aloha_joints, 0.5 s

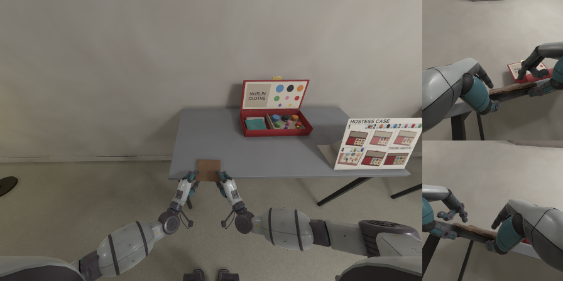R joints 35 44 -90 102 -91 -65 143, 502 -37 5, 77 48 -42, 48 0 88, 22, tips 21 29 153, 22 88 155, 9 54 92. L joints 9 41 -55 103 -109 -45 149, 502 79 3, 78 -45 -44, -50 -1 -87, 24, tips 21 -28 153, 22 -89 154, 9 -54 93. Torso joints 554. Base. Head 0 48. Camera 126 0 733, 67 0 -74, 0 -100 0
[0.161, 0.724, -0.953, 1.793, -1.897, -0.778, 2.609, 0.20, 0.021, -0.028, 0.153, 0.022, -0.089, 0.154, 0.009, -0.054, 0.093, 0.616, 0.764, -1.574, 1.778, -1.595, -1.127, 2.497, 0.19, 0.021, 0.029, 0.153, 0.022, 0.088, 0.155, 0.009, 0.054, 0.092, 0.554, 0.000, 0.000, 0.000, 0.000, 0.837]

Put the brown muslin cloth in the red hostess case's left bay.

[0.150, 0.734, -0.945, 1.822, -1.882, -0.771, 2.588, 0.11, 0.021, -0.035, 0.153, 0.022, -0.082, 0.154, 0.009, -0.054, 0.093, 0.613, 0.777, -1.570, 1.808, -1.588, -1.125, 2.478, 0.07, 0.021, 0.038, 0.153, 0.024, 0.077, 0.155, 0.009, 0.055, 0.092, 0.554, 0.000, 0.000, 0.000, 0.002, 0.836]
